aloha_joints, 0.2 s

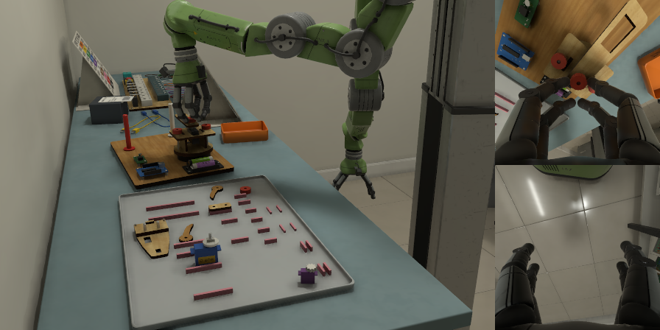R joints 92 -1 -5 66 161 70 61, 71 -458 519, 0 0 -100, 99 13 0, 126, tips 18 -74 147, 18 74 147, -18 74 147, -18 -74 147. L joints -25 25 63 14 127 139 -144, 554 -18 951, -9 5 -99, -44 -90 0, 25, tips 18 22 147, 18 -19 147, -18 -10 144, -18 8 144. Torso joints 709. Base. Camera 314 1283 1314, 8 -93 -36, -100 -7 -3
[-0.428, 0.430, 1.108, 0.247, 2.211, 2.418, -2.520, 0.20, 0.018, 0.022, 0.147, 0.018, -0.019, 0.147, -0.018, -0.010, 0.144, -0.018, 0.008, 0.144, 1.611, -0.019, -0.085, 1.146, 2.805, 1.226, 1.059, 1.00, 0.018, -0.074, 0.147, 0.018, 0.074, 0.147, -0.018, 0.074, 0.147, -0.018, -0.074, 0.147, 0.709, 0.000, 0.000, 0.000]

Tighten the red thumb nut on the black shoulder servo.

[-0.423, 0.426, 1.054, 0.345, 2.199, 2.491, -2.175, 0.28, 0.018, 0.026, 0.146, 0.018, -0.025, 0.146, -0.018, -0.023, 0.146, -0.018, 0.023, 0.146, 1.611, -0.019, -0.085, 1.146, 2.805, 1.227, 1.059, 1.00, 0.018, -0.074, 0.147, 0.018, 0.074, 0.147, -0.018, 0.074, 0.147, -0.018, -0.074, 0.147, 0.709, 0.000, 0.000, 0.000]
